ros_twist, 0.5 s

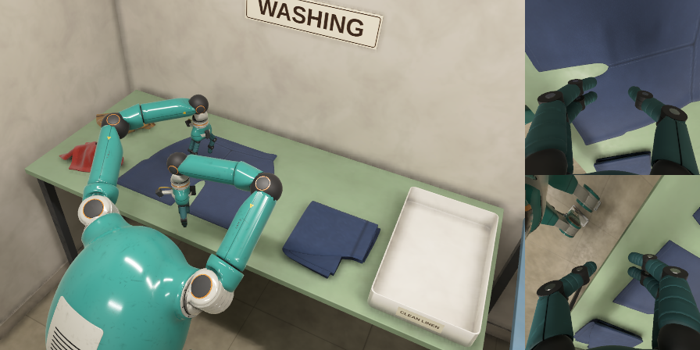R 316 84 135, 0 0 -100, 70 71 0, 44, tips 0 -32 145, 12 30 146, -12 30 146. L 606 256 144, 5 0 -100, 99 -13 5, 44, tips 0 31 146, 12 -30 147, -12 -30 147. Base. Camera -434 -757 1297, 62 43 -66, 60 -80 3

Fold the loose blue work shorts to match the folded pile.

right_twist: {linear: {x: -0.026, y: 0.054, z: -0.027}, angular: {x: -0.01, y: 0.00, z: -0.35}}
right_gripper: {position: 0.045}
right_thumb: {thumb_x: 0.000, thumb_y: 0.000, thumb_z: 0.000}
right_index: {index_x: 0.000, index_y: 0.000, index_z: 0.000}
right_middle: {middle_x: 0.000, middle_y: 0.000, middle_z: 0.000}
left_twist: {linear: {x: 0.093, y: -0.047, z: -0.038}, angular: {x: -0.02, y: -0.02, z: 0.70}}
left_gripper: {position: 0.045}
left_thumb: {thumb_x: 0.000, thumb_y: 0.000, thumb_z: 0.000}
left_index: {index_x: 0.000, index_y: 0.000, index_z: 0.000}
left_middle: {middle_x: 0.000, middle_y: 0.000, middle_z: 0.000}
cmd_vel: {linear: {x: 0.000, y: 0.000}, angular: {z: 0.000}}
